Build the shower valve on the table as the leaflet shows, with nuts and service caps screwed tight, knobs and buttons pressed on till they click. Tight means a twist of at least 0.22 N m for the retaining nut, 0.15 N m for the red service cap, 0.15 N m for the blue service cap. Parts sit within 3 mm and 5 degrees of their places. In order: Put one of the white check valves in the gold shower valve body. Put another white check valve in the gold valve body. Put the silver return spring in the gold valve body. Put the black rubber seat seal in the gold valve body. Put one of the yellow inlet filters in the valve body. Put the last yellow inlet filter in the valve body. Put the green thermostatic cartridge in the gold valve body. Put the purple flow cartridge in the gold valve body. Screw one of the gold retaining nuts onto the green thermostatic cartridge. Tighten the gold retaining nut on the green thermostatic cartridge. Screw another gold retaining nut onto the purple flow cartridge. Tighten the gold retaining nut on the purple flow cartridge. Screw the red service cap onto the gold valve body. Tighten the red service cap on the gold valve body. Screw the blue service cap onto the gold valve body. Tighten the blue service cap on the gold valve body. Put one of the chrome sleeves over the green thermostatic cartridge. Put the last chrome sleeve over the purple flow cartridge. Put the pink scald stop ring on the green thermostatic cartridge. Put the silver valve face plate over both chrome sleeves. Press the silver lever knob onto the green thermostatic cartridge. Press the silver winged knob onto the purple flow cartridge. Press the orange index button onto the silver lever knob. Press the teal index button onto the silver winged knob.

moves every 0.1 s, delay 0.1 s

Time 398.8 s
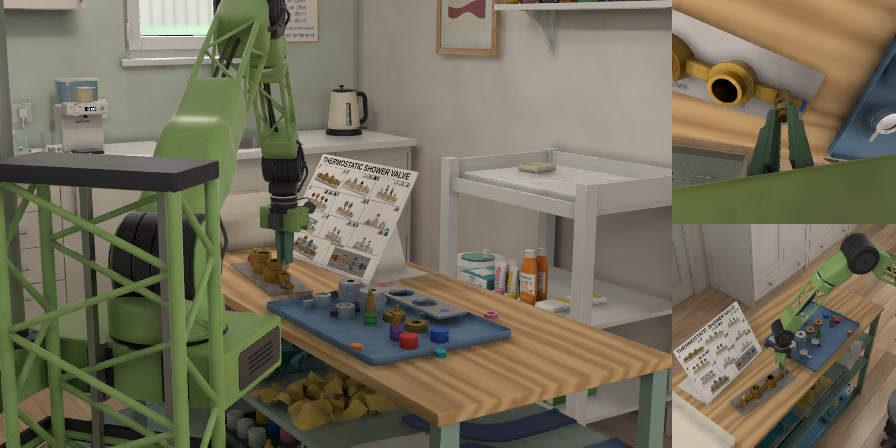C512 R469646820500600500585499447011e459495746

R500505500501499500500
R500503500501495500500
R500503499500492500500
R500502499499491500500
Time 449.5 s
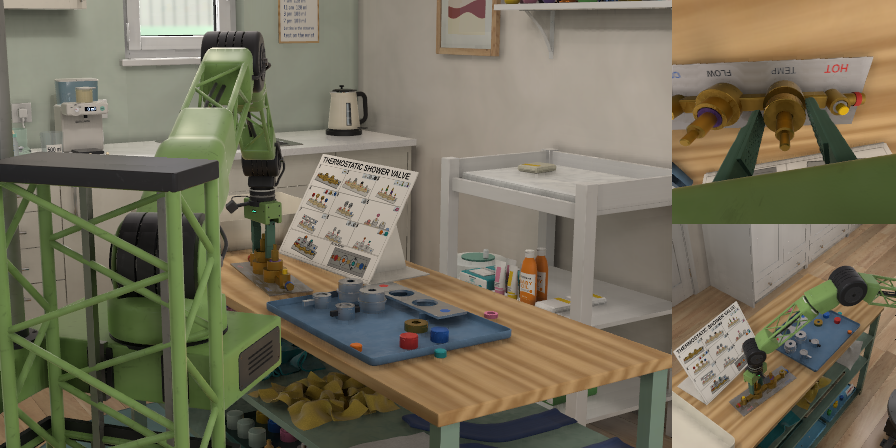C512 R453648857500600500431500573054e448521760

R500500500500459500500
R500500500500459500500
R500500500500469500500
R500500500500485500500
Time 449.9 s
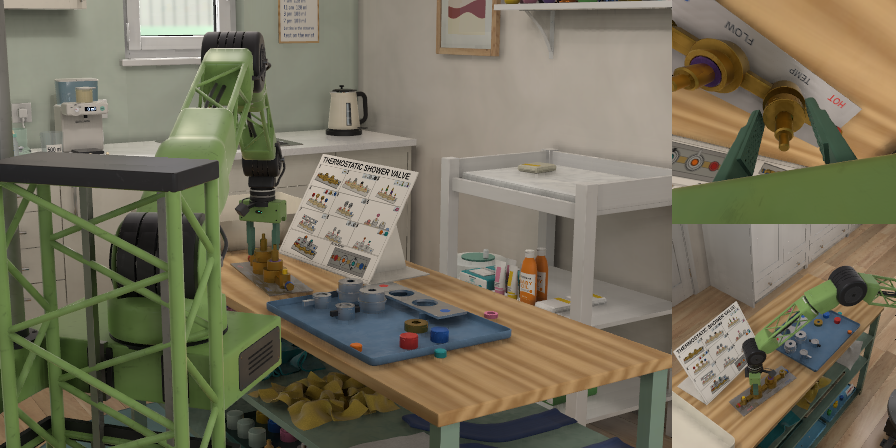C512 R453648857500600500403500525054e448521760

hold
hold
R500500500500501500483
hold
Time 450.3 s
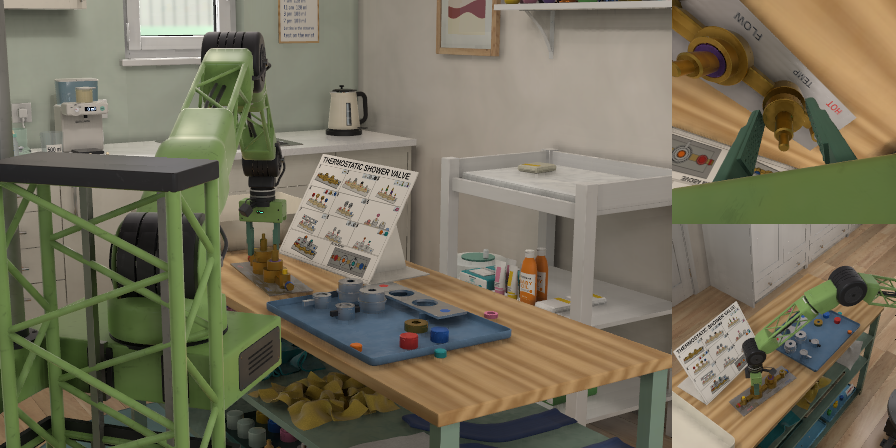C512 R453648857500600500402500522052e448521760

hold
hold
hold
hold
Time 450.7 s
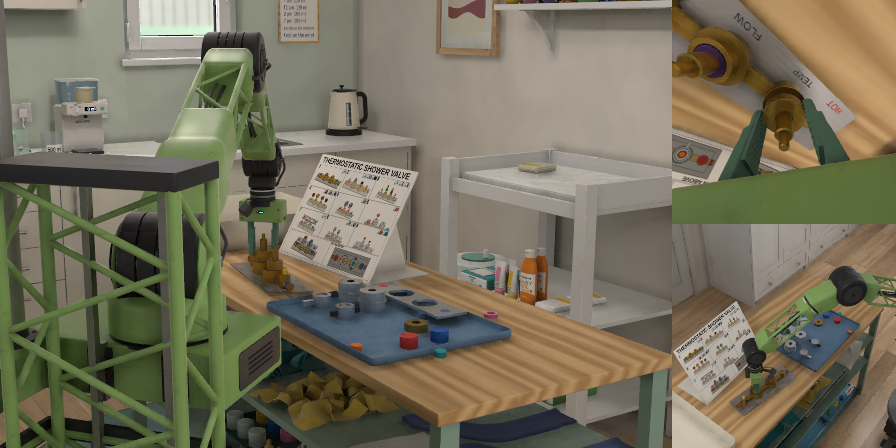C512 R453648857500600500402500522047e448521760

R500500500500509500500
R500500500500526500500
R500500500500537500500
R500500500500541500500
